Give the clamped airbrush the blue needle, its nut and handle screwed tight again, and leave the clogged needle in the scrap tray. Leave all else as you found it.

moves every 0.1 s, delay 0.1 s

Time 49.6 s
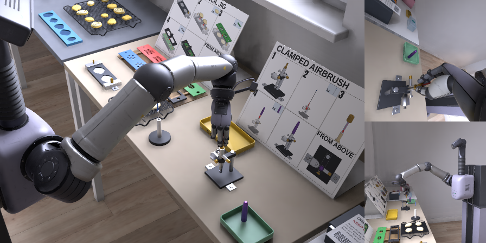C537 R526707502500600500484500401006t513529605i520545606m506549605r492534556e482641472

Rt500508498i499498498m499496499r500500497
hold
Rt500508497i499498498m499496498
Rt500509497i499497498m500495497r500500498
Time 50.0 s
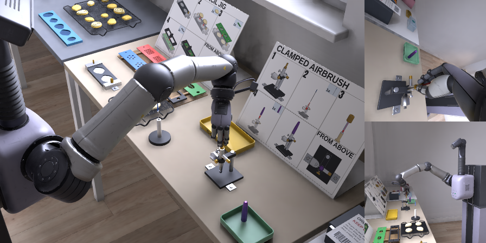C537 R526708502500600500484500401002t513532604i519544604m505548605r492534552e482641472

Rm500494497r500500498
Rt500509497r500500498
R498499500500496499500r500500498
R498498500500488499500t500510496r500500498
R498498500500477500500r500500498
R498498500500468500500m500494497r500501498
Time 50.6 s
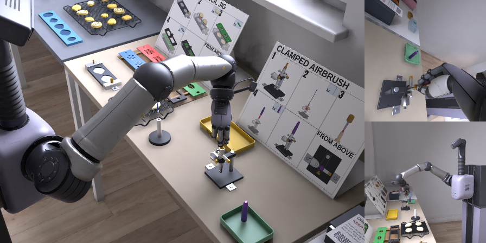C537 R526708502500600500492500400001t514532604i519544604m505548605r492534550e481639472

R498498500500462500500t499511496i499496499m500493497e490478486
R498497500500459500500t497511496
R498497500500458500500r500501499
R498497500500458500500t496512496i499495498e492479477
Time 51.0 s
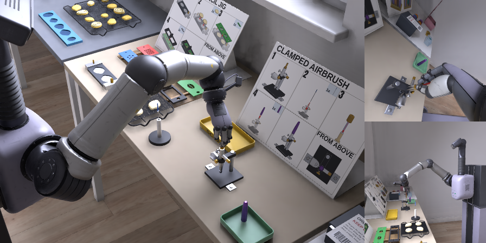C537 R526708502500600500536500407001t516532604i519544605m505547605r492535548e477632467

R498497500500458500500t496513495i499495498m499493496
R497498500500458500500
R497498500500461500500i499497499e497486471
R497497499500466500500
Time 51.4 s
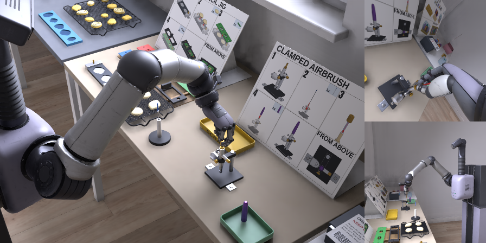C537 R526707502500600500577500436000t514532604i519543604m504547605r492536547e475626458

R498497499501476500500
R498498499501486500500
Rt496511495i500496498m501491496
hold
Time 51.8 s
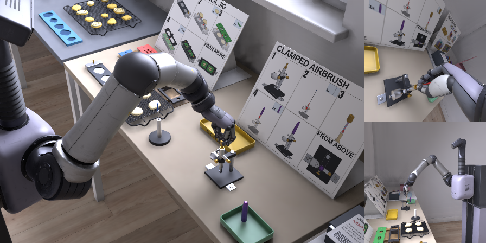C537 R526707502500600500591500460000t514533604i519543605m504548605r492536547e475624453

hold
R499498499t497512495i499499499m499490495
hold
hold
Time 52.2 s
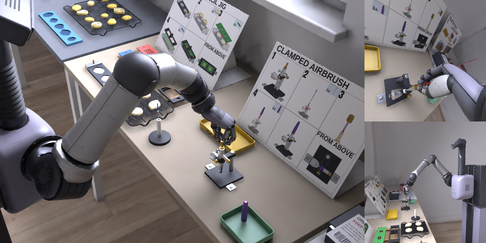C537 R526707502500600500592501460001t512532604i519542604m506549605r492536547e475624453

R499498499500485499500t498510496i500499500m499492496
R498498498500468499500t498509497i500500501e503496472
R498498498500451500500t498508497m500493496
R498499498500440500500t498505498i500501500m500494497r500501499e513505442
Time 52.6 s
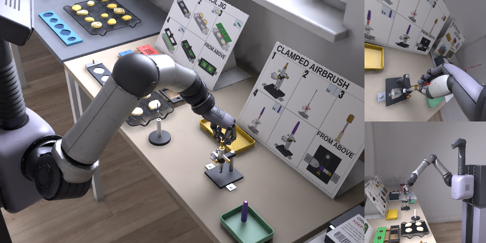C537 R525707502500600500598500481002t512532604i519543605m505548605r492536547e476623445

R498499498500435500500
R498499498500434500500e521526435
R498499498501438499500e528543435
R499499500501442499500e533560439
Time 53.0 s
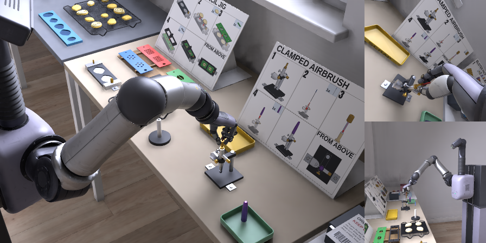C537 R525707502499600499585501553003t510532603i520546605m505548605r492537546e483630424

R499499499501445499500t501505499i500497499
R500499499501446500500t502504499
R500499499501445500500t503505499r500500501
R500500499501442500500
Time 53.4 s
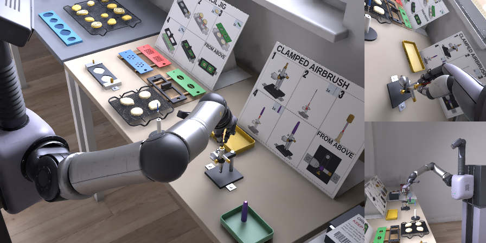C537 R525707501499600499535501594003t510531604i520545605m505548605r492537546e492650412

R500500499501439499500t501506498
R500500499501435499500
R500500500501433500500
R499500501501436500500t500502500i499499500m500497499
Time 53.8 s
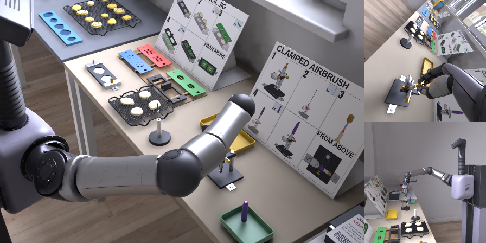C537 R526707501500600499464501593002t512532604i520545605m505548605r492537547e498657421

R499500501501443500500t500499500i500500499m500499500
R499500501501471500500t500498500i500501500m500502500
R499500500500505500500t500497500i500503500m500503500e500503494
R498499499499536500500t500496500i500504500m500504500
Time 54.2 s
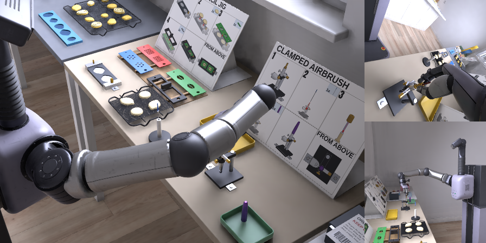C537 R526708501500600500421500561006t512530604i521547605m505549605r492537547e500658431

R498498499500553499500t500497500
R498498500500561499500t500499500
R497499501501564500500i500502500r500500501
R497499502501564500500i500502500e482483468
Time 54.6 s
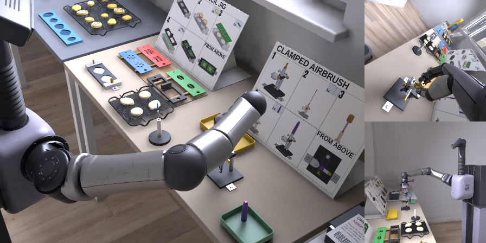C537 R526708501501600499470502595012t511527604i521550605m505552605r492537547e496656416

R497499503502562500500e479465487
R497498504502559500500t501499500r500498503e470437513
R498498502502557500500i500501500m500501500r500499504e459419539
R499497499501556500500t501498500r500499504
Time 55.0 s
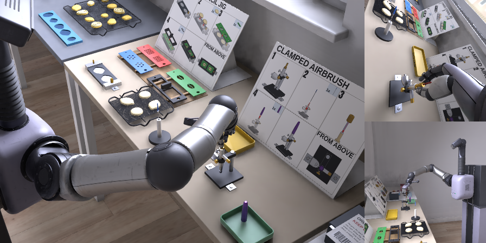C537 R525708502500600499541501591013t512527604i520552605m505552605r492535550e487638418

R501498498501557500500r500499504
R501498499501558500500r500499503e444450583
R501498500501560499500r500499503
R500498501500563499500
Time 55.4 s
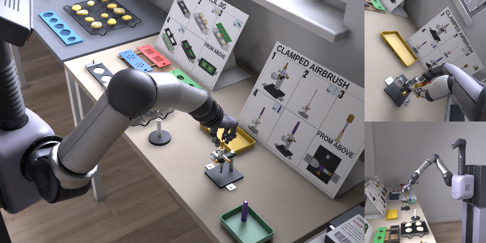C537 R525708501499600500589501546015t512525604i520553605m505553605r492534554e468618444

R500499501500565499500e477501561
R499500502500565499500
R499500502500565499500
R498500502500565500500e505524543
